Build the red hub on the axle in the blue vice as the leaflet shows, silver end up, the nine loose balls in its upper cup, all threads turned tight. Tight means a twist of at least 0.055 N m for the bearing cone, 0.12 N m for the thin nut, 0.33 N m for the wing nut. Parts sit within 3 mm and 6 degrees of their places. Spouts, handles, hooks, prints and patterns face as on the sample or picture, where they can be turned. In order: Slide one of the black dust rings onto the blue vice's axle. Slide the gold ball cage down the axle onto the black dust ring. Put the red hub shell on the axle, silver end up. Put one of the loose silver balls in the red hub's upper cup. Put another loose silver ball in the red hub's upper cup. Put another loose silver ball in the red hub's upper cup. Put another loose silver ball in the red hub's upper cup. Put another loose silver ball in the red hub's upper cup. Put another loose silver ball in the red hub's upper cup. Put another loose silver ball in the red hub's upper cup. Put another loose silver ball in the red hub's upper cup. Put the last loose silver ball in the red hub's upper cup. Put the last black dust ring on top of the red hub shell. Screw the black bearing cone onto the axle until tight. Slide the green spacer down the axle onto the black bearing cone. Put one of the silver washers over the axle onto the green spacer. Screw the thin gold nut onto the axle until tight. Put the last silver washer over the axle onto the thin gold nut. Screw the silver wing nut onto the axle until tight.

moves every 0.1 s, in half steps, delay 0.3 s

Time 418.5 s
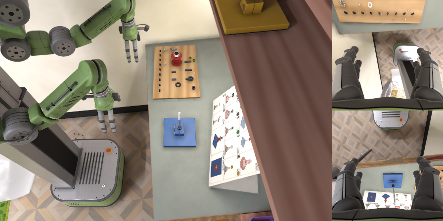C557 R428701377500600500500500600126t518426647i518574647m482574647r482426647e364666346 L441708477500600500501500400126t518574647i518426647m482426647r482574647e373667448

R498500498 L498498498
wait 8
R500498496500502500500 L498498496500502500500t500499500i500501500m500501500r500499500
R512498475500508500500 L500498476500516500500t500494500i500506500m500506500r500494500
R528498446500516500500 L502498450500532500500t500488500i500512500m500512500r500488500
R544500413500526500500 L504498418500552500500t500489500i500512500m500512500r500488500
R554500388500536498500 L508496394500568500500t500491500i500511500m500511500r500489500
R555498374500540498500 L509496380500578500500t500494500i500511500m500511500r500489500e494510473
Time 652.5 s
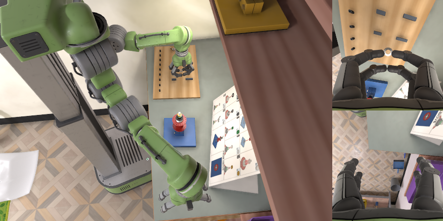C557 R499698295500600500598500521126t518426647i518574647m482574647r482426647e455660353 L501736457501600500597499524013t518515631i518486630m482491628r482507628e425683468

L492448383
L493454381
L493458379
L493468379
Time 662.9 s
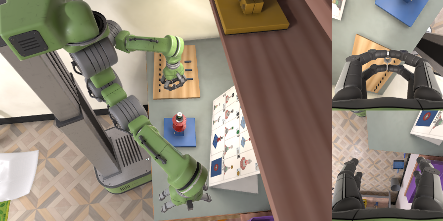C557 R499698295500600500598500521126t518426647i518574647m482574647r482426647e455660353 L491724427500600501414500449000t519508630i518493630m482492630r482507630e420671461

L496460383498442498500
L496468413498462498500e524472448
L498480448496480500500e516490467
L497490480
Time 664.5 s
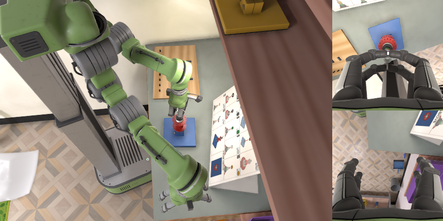C557 R499698295500600500598500521126t518426647i518574647m482574647r482426647e455660353 L496713387500600500468500405000t519508630i518493630m482492630r482507630e437655437

L496516500
L498516500
hold
L500502500
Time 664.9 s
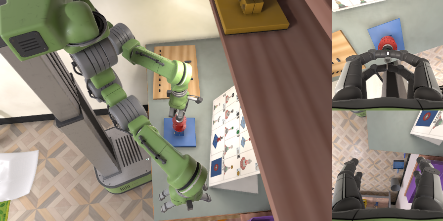C557 R499698295500600500598500521126t518426647i518574647m482574647r482426647e455660353 L496715387500600500468500405000t519508630i518493629m482492630r482507630e437656437

hold
hold
L500500500500526500500
L500500500500556500500
L498500500500586500500
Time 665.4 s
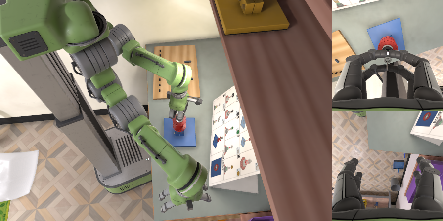C557 R499698295500600500598500521126t518426647i518574647m482574647r482426647e455660353 L496717387500600500468500405000t519508630i518493629m482492630r482507630e437657437

L500500500500606500500e502522496
L500500500500616500500
L498498500500618500500
L500500500500620500500
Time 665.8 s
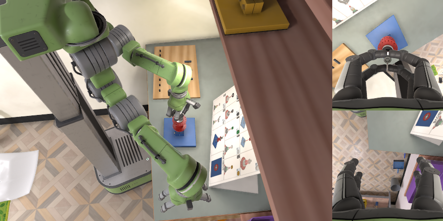C557 R499698295500600500598500521126t518426647i518574647m482574647r482426647e455660353 L496717387500600500436500423000t519508630i518492630m482492630r482507630e437659436

L500500500500620500500
L498500500500618500500
L498500500500618500500
L498500498500618500500
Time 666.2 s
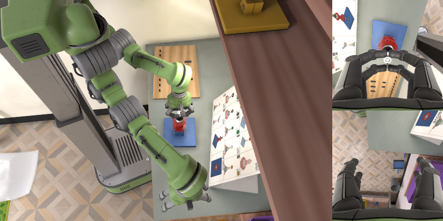C557 R499698295500600500598500521126t518426647i518574647m482574647r482426647e455660353 L496718387500600500400500498000t519508630i518493629m482492629r482507630e437663436

L498500500500618500500
L498500500500618500500t500497499i500507496
L498500500502614500500t500498499i500505497m500505497r500494496
L498500500502596500500t500499500i500502499m500502499r500498499
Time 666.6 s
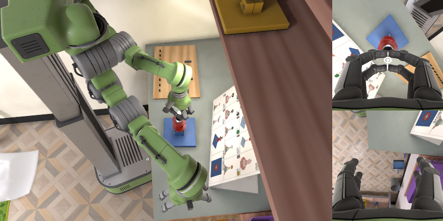C557 R499698295500600500598500521126t518426647i518574647m482574647r482426647e455660353 L497718387500600500433500575000t519508630i518493629m482493629r482508630e438666436

L498498500500570500500t500501500i500499500m500499500r500501500
L498496500500538500500t500501500r500501500
L498492502500516500500t500502500i500498500m500498500r500502500
L496484502500508500500t500503500i500498500m500497500r500502500
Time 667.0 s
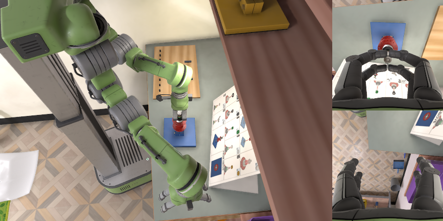C557 R499698295500600500598500521126t518426647i518574647m482574647r482426647e455660353 L497718387500600500508500600000t519508630i518493629m482493629r482508630e438669435

L496476502500502500500
L496480500500472500500i500499500
L498490502500438500500i500499500r500502500
L498496502500410500500i500498500m500499500
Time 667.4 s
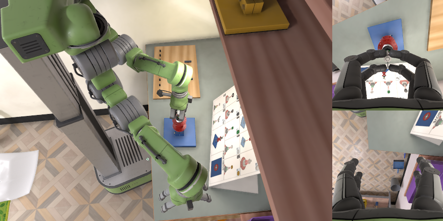C557 R499698295500600500598500521126t518426647i518574647m482574647r482426647e455660353 L497716387500600500526500596004t519510630i518490630m482491630r482510631e439669435

L498498502500394500500t500501500
L496498502500388500500i500499501m500499501
L496498502500386498500
L496498502500386498500
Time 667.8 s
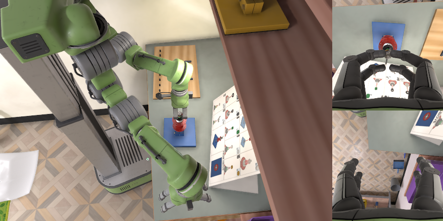C557 R499698295500600500598500521126t518426647i518574647m482574647r482426647e455660353 L497714386500600500497500600007t519512630i518489630m482489630r482512631e439665435

L496498502500386500500
L498498502500386500500
L498498502498386500500
L496500502500386498500
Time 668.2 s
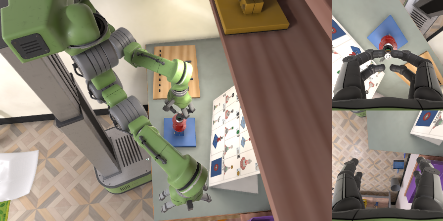C557 R499698295500600500598500521126t518426647i518574647m482574647r482426647e455660353 L497713386500600500418500558009t519513630i518488631m482488631r482513631e438660436

L496500502500386498500
L496498500500386500500
L498498502500390500500
L498500502500400500500
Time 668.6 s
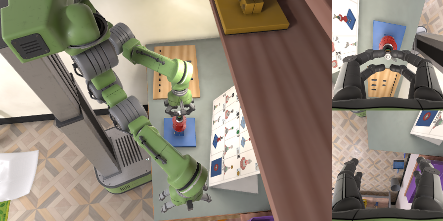C557 R499698295500600500598500521126t518426647i518574647m482574647r482426647e455660353 L497714387500600500403500477009t519513630i518488631m482488631r482513631e437655436

L498504502500418498500
L498512502500452498500
L496518502500490500500
L496516502500534500500
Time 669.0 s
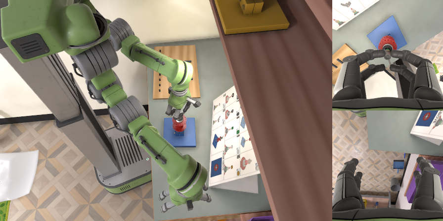C557 R499698295500600500598500521126t518426647i518574647m482574647r482426647e455660353 L496714387499600500449500414009t519513630i518488631m482488631r482513631e437650436

L496508500498572500500
L496502500500598500500
L498498502500612500500
L498498502500618500500
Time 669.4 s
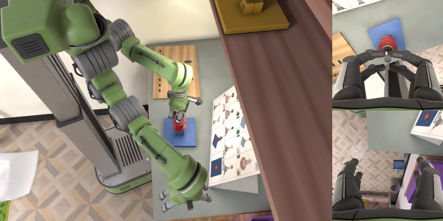C557 R499698295500600500598500521126t518426647i518574647m482574647r482426647e455660353 L497717387500600501458500409009t519513630i518487631m482488631r482513631e437652436

L498500502500620500500
L498500502500618500500i500500499
L498500502500618500500
L498500502500620500500r500498500
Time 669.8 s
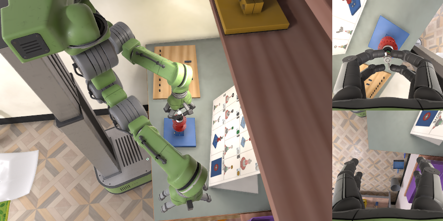C557 R499698295500600500598500521126t518426647i518574647m482574647r482426647e455660353 L497717387500600500406500465010t519513630i518487631m482488631r482514631e437655436

L498498502500620500500
L498498500500618500500r500498499
L498498500500618500500
L498498500500620500500
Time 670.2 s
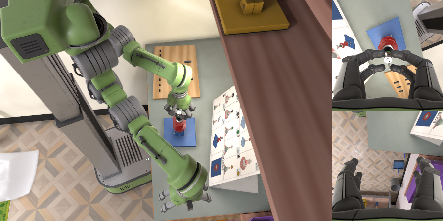C557 R499698295500600500598500521126t518426647i518574647m482574647r482426647e455660353 L497717387500600500413500550010t519513630i518487630m482488631r482514631e437659436

L498500500500616500500
L498500502500606500500
L498496502500590500500
L498484502500550500500
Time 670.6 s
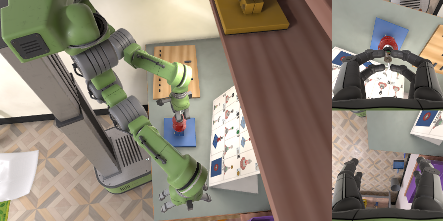C557 R499698295500600500598500521126t518426647i518574647m482574647r482426647e455660353 L497717386500600500483500598010t519513630i518487630m482488631r482513631e437663436

L498474500500506500500
L496478500500464500500
L496490502500430500500i500501500
L496498502500404500500r500500501
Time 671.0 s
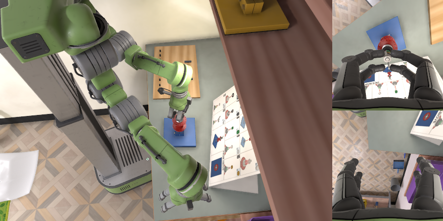C557 R499698295500600500598500521126t518426647i518574647m482574647r482426647e455660353 L497717387500600500541500591010t519513630i518487630m482488631r482513631e438665436

L498498502500390500500
L498498502500382500500
L496498502500382500500r500501500
L496498502500382500500
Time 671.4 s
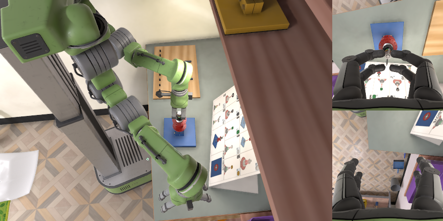C557 R499698295500600500598500521126t518426647i518574647m482574647r482426647e455660353 L497714386500600500499500600010t519513630i518487630m482488631r482512630e438661436

L496498502500382500500
L498498502500382500500
L498498502500380498500
L498498502500380498500
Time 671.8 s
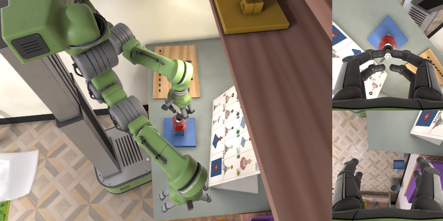C557 R499698295500600500598500521126t518426647i518574647m482574647r482426647e455660353 L497714386500600500423500564009t519513630i518488630m482488631r482513631e437655436

L496498502500382500500
L496498502498382500500
L496500500500384500500
L496502500500396500500
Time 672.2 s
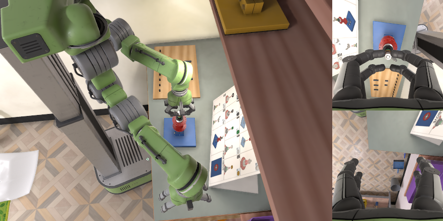C557 R499698295500600500598500521126t518426647i518574647m482574647r482426647e455660353 L497714387500600500402500481009t519513630i518488630m482488631r482513631e437650436

L496502502500414498500
L498502502500450498500
L498500502500482500500
hold
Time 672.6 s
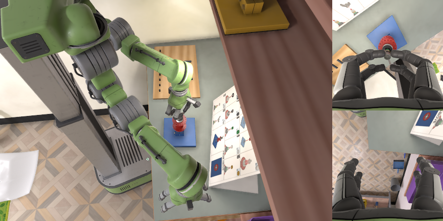C557 R499698295500600500598500521126t518426647i518574647m482574647r482426647e455660353 L496714386499600500448500415009t519513630i518488630m482488631r482513631e437650436

hold
hold
hold
L496498502
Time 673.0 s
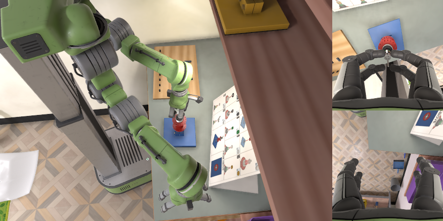C557 R499698295500600500598500521126t518426647i518574647m482574647r482426647e455660353 L497714387500600500468500405009t519513630i518488630m482488631r482513631e437650436

L494498502
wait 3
L498510502
L498518502500506500500
L498516502500536500500
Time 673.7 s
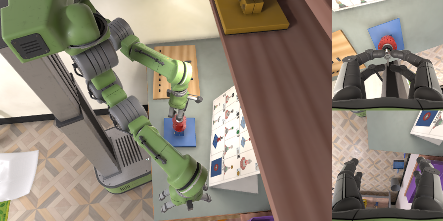C557 R499698295500600500598500521126t518426647i518574647m482574647r482426647e455660353 L496714387500600500468500405009t519513630i518488630m482488631r482513631e437650437

L498506502500572498500
L496502502500598500500
L496500502500610500500r500499500
L498498500500616500500
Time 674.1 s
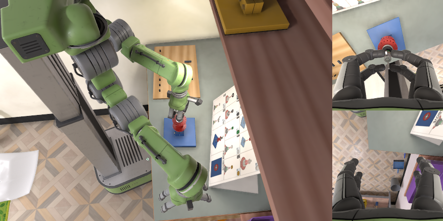C557 R499698295500600500598500521126t518426647i518574647m482574647r482426647e455660353 L496717387500600500458500409010t519513630i518487630m482488631r482513631e437652436

L498500502500618500500
L498498500500620500500
L498500502500620500500r500499499
L498498502500620500500
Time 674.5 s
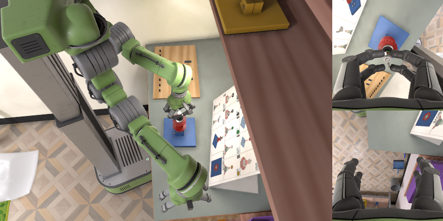C557 R499698295500600500598500521126t518426647i518574647m482574647r482426647e455660353 L496717387500600500406500465010t519513630i518487630m482488631r482513631e437656437

L498498502500618500500
L498500500500618500500i500501500r500499499
L498498500500618500500
L496498502500618500500
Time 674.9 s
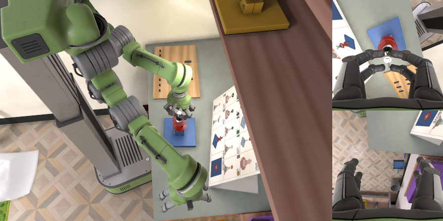C557 R499698295500600500598500521126t518426647i518574647m482574647r482426647e455660353 L496717387500600500413500550010t519513630i518487631m482488631r482513631e437659437

L496498502500616500500r500498500
L498498502500606500500
L498496500500590500500
L498486500500550500500
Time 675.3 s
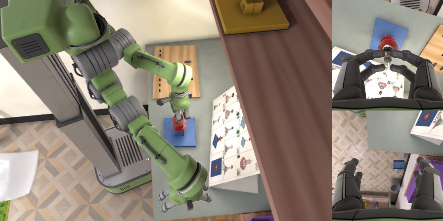C557 R499698295500600500598500521126t518426647i518574647m482574647r482426647e455660353 L496717387500600500472500596010t519513630i518487631m482488631r482513630e437663436

L496476502500508500500
L496478502500464498500r500498499
L496490502500430500500r500500499
L496496502500404500500r500501500
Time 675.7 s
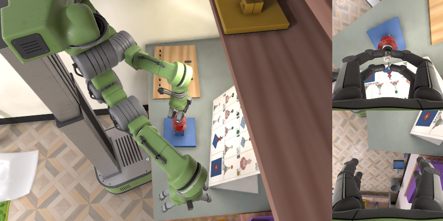C557 R499698295500600500598500521126t518426647i518574647m482574647r482426647e455660353 L497716387500600500543500590010t519513630i518487631m482488631r482513631e438665436

L498498502500388500500
L498498502500382500500
L498498502500382500500
L498498502500382500500
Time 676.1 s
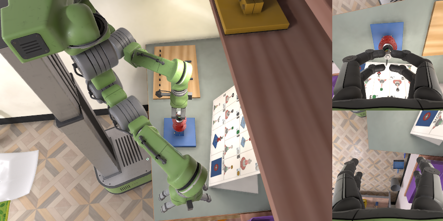C557 R499698295500600500598500521126t518426647i518574647m482574647r482426647e455660353 L496714387500600500499500600009t519513630i518488631m482488631r482512630e437661436

L496498502500382500500
L496498502500382498500
L496498502500382498500
L496498502498380500500
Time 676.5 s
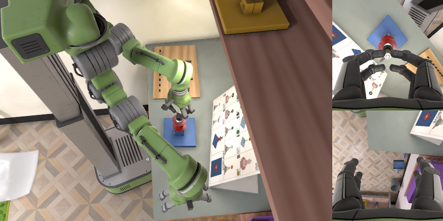C557 R499698295500600500598500521126t518426647i518574647m482574647r482426647e455660353 L496714387500600500423500564009t519513630i518488631m482488631r482512630e437656436

L498498500498382500500
L498498500500382500500
L496500502500384500500
L496502502500394500500
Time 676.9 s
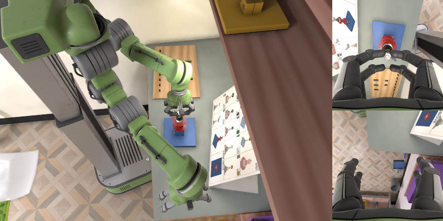C557 R499698295500600500598500521126t518426647i518574647m482574647r482426647e455660353 L496714387500600500400500493009t519513630i518488631m482488631r482512631e437651437

L496506502500414500500
L498512502500450498500
L498520502500488498500
L496514502500534500500
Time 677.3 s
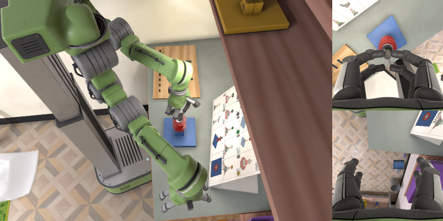C557 R499698295500600500598500521126t518426647i518574647m482574647r482426647e455660353 L496714387500600500448500415009t519513630i518488631m482488631r482512631e437650437

L496506502500572500500
L498500502500598500500
L498500502500612500500
L498500500500618500500
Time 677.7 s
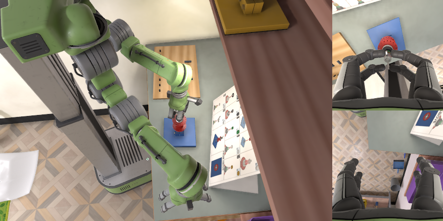C557 R499698295500600500598500521126t518426647i518574647m482574647r482426647e455660353 L496717387500600500458500409009t519513630i518488631m482488631r482513631e437652437

L498500500500618500500i500500499
L498498500500618500500
L496500502500618500500
L496500502500618500500i500501500
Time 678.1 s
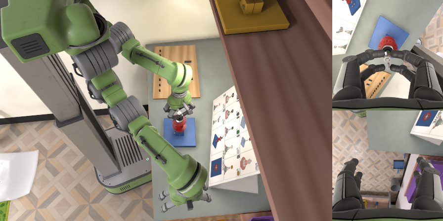C557 R499698295500600500598500521126t518426647i518574647m482574647r482426647e455660353 L496717387500600500406500465010t519513630i518487631m482488631r482513631e437656437

L498498502500620500500
L498498500500620500500
L498498500500618500500r500499500
L498498502500618500500r500498499
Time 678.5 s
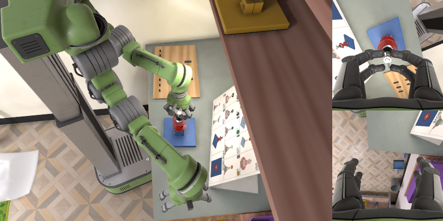C557 R499698295500600500598500521126t518426647i518574647m482574647r482426647e455660353 L496718387500600500408500540010t519513630i518487630m482488631r482513631e437659437

L498500502500616500500
L498500502500606500500
L496496500500588500500
L496486502500550500500
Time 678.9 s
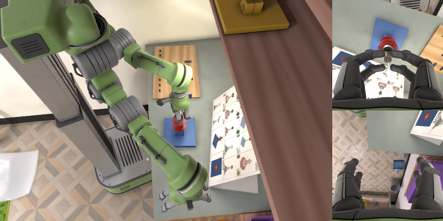C557 R499698295500600500598500521126t518426647i518574647m482574647r482426647e455660353 L496717387500600500482500598010t519513630i518487631m482488631r482514631e437663436

L496476502500508500500
L498478502500464498500
L498488502500430498500
L496496502500404500500r500501500
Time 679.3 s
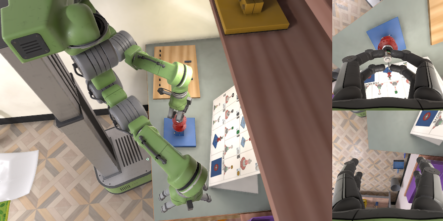C557 R499698295500600500598500521126t518426647i518574647m482574647r482426647e455660353 L496717387500600500542500591010t519513630i518487631m482488631r482513631e438665436

L496498502500390500500
L498498502500384500500
L498498500500380500500
L498498502500380500500
